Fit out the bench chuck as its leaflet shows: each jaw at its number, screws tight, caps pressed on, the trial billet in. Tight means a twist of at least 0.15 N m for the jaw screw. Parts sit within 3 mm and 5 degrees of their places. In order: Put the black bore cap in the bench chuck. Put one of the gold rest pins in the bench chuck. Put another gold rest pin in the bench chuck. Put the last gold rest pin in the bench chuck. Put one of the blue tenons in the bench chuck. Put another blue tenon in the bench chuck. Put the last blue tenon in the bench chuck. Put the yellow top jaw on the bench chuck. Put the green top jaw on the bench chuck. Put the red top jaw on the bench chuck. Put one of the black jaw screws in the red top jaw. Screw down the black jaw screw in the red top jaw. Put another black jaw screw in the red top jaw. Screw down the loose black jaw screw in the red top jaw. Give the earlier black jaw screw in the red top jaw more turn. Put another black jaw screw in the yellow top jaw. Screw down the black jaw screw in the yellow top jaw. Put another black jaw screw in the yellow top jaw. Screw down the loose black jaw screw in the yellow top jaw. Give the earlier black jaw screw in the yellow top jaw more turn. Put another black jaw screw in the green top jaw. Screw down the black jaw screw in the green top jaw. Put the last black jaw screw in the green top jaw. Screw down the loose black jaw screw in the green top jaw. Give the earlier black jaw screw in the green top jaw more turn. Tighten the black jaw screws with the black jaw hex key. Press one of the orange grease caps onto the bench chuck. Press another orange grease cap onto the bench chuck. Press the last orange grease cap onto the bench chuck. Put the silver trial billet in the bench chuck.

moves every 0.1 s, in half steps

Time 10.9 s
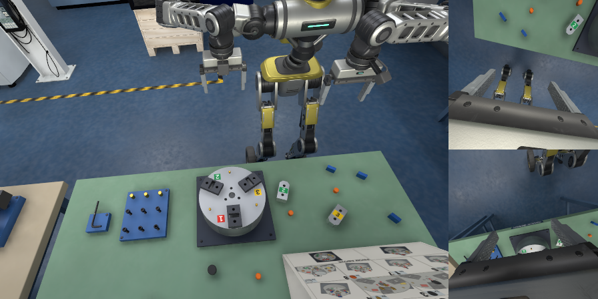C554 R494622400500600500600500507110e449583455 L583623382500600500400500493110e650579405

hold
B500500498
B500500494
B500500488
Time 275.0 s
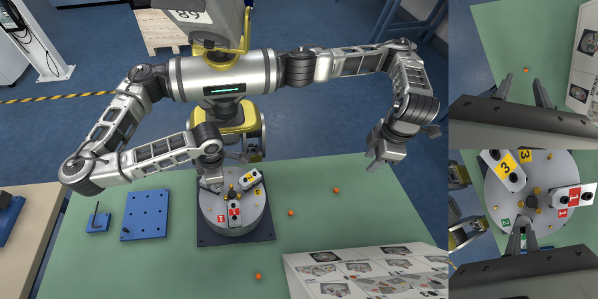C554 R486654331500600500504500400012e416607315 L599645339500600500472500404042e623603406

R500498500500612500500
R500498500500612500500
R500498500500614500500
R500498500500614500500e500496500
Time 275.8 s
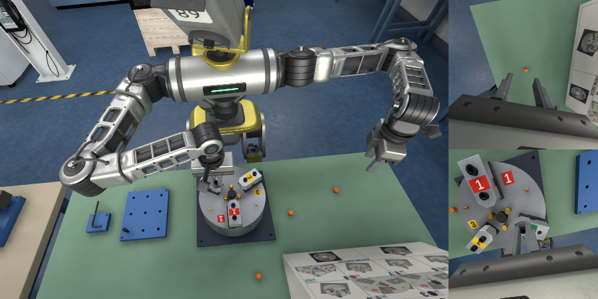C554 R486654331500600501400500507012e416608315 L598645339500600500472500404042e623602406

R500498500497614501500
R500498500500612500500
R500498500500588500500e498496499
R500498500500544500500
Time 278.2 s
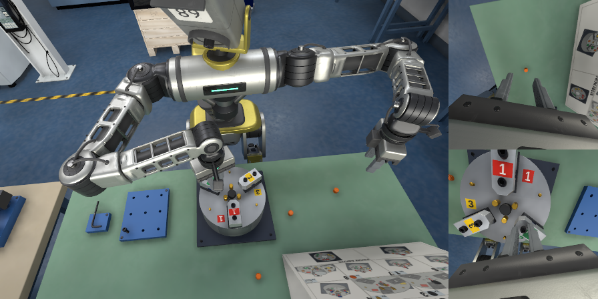C554 R486653331500600500415500447020e416607315 L598645339500600500472500404042e623602406

R500500500500390500500
R500500500502392501500
R500500500500392500500
R500500500500390500500
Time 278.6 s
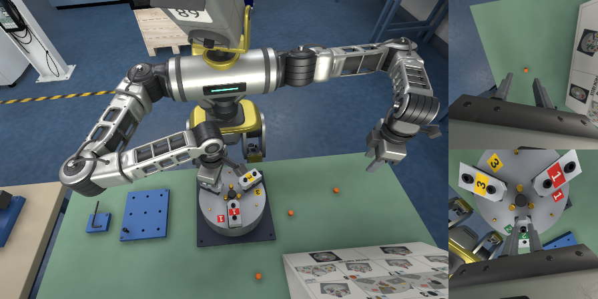C554 R486653331500600500479500402020e416607315 L599645339500600500472500404042e623602406

R500500500500390500500
R500500500500390500500
R500500500500390500500
R500500500500390500500
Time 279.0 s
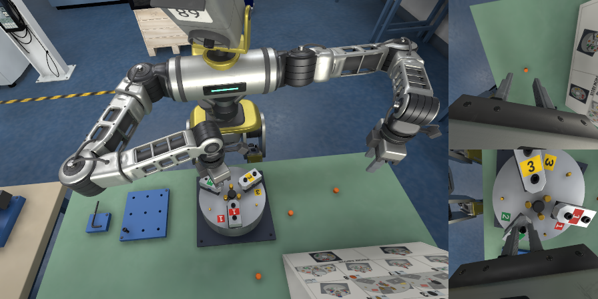C554 R486653331500600500557500418020e416607315 L599645339500600500472500404042e623602406

R500500500502390501500
R500500500502390501500
R500500500500390500500
R500500500500390500500
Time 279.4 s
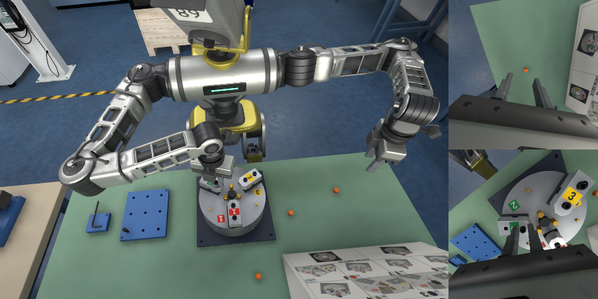C554 R486653331500600500599500486020e416607315 L599645339500600500472500404042e623602406

R500500500500390500500
R500500500500392500500e498494499
R500500500500392500500
R500500500500390500500
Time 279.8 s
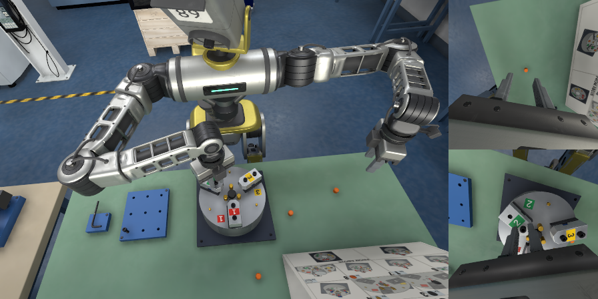C554 R486653331500600500579500561020e416606315 L599645339500600500472500404042e623602406

R500500500500390500500
R500500500500406500500
R500500500500434500500
R500500500500464500500
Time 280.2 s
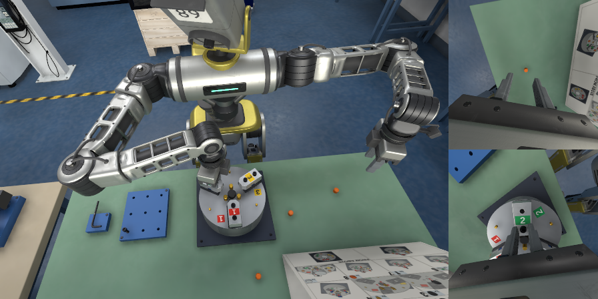C554 R486653331500600500523500597020e416606315 L599645339500600500472500404042e623602406

R500500500500486500500
hold
hold
R500500500500500500480
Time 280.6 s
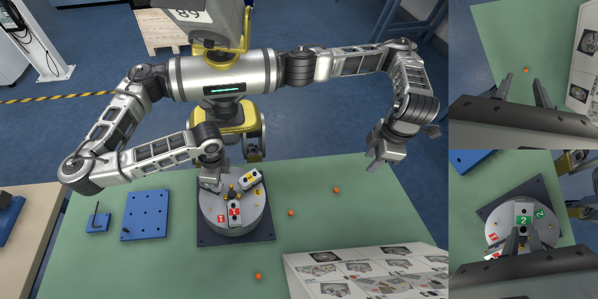C554 R486653331500600500517500599020e416606315 L599645339500600500472500404042e623602406

hold
hold
hold
R500500500500526500500
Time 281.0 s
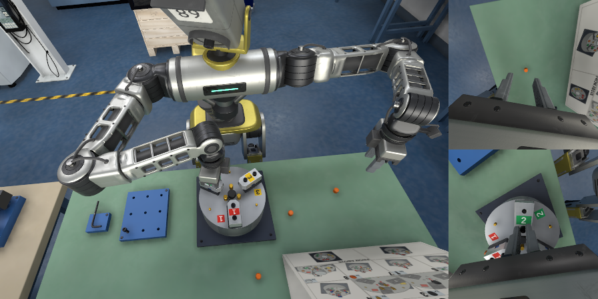C554 R486653331500600500517500599011e416606315 L599645339500600500472500404042e623602406

R500500500500570500500
R500500500500600500500
R500500500500610500500e498494499
R500500500500614500500
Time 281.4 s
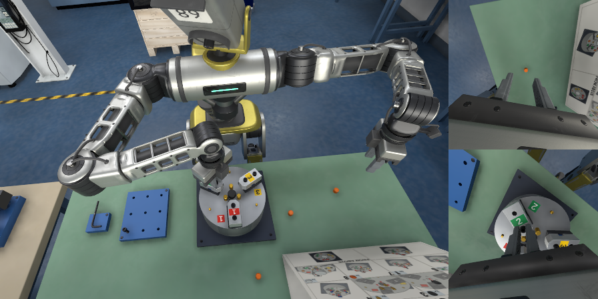C554 R486653331500600500573500569011e416606315 L598645339500600500472500404042e623602406

R500500500500614500500
R500500500500612500500
R500500500500612500500
R500500500500614500500
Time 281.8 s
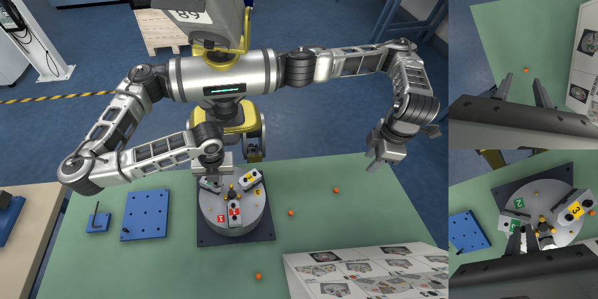C554 R486653331500600500600500492011e416606315 L599645339500600500472500404042e623603406

R500500500500614500500
R500500500500612500500
R500500500500612500500
R500500500500614500500
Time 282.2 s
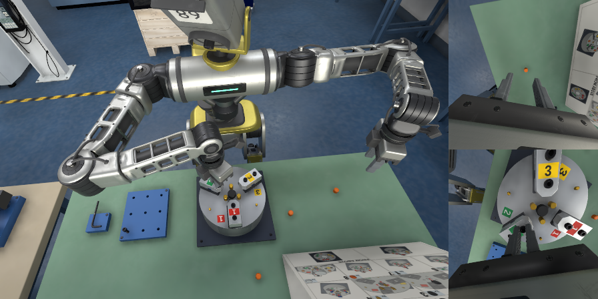C554 R485653331500600500561500421011e416606315 L599645339500600500472500404042e623603406

R502500501500614500500
R502500501500612500500
R500500500500612500500
R500500500500614500500e502494501
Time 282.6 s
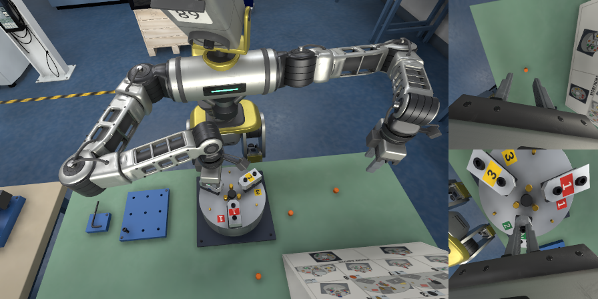C554 R485654331500600500482500402011e416607315 L598645339500600500472500404042e623603406

R500500500500614500500
R501498498500612500500
R501498498499612502500
R501498498499614502500
